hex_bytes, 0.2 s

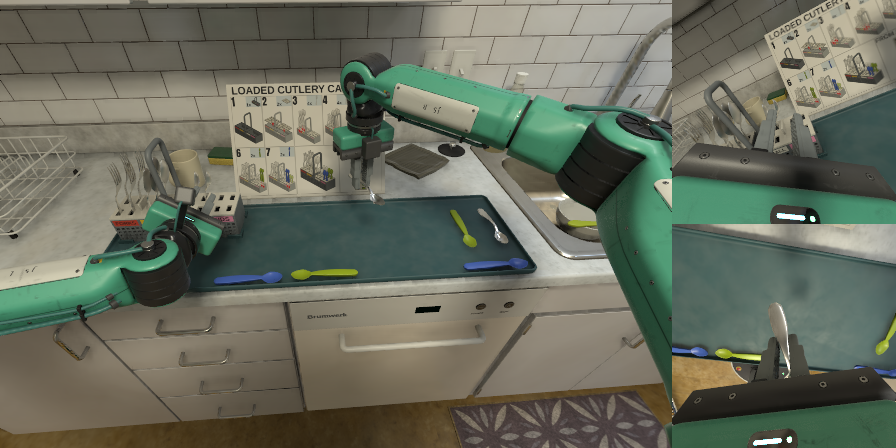R 54 374 563, 1 100 0, 93 -1 38, 13. L -255 356 482, -6 12 99, 82 57 -2, 20. Base. Head -3 41. Camera 1445, 0 66 75, 100 0 0

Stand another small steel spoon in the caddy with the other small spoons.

8A855E7337FD7F76BEF188C48D677379095CA7ED1E800800800800800
